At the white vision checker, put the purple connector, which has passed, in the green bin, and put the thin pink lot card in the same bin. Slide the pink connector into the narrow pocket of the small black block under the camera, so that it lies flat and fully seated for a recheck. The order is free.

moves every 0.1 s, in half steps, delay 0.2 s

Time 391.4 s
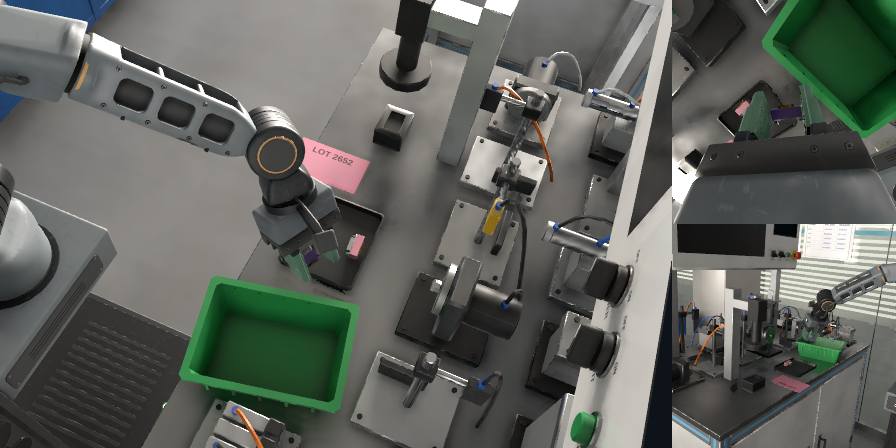C558 R508695352530589466421503439038e417615369

R461518407509528509500
R470546431507526507500
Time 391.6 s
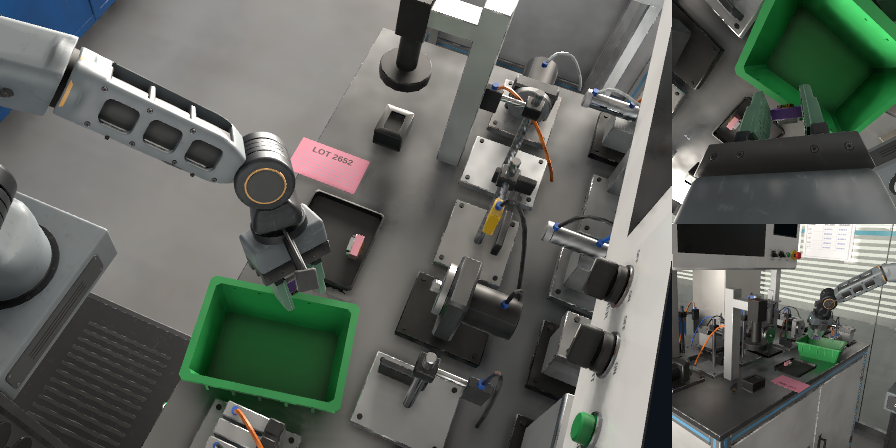C558 R504696341524591466415503447038e415614366

R478574454505522507500
R489580478503514505500
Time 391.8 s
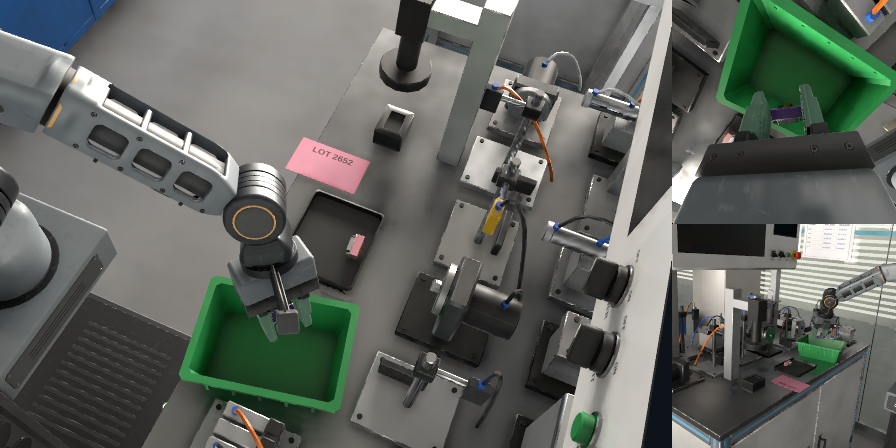C558 R500698331518593467410502457038e415614363

R497568493502508502500
R500550502500504500500
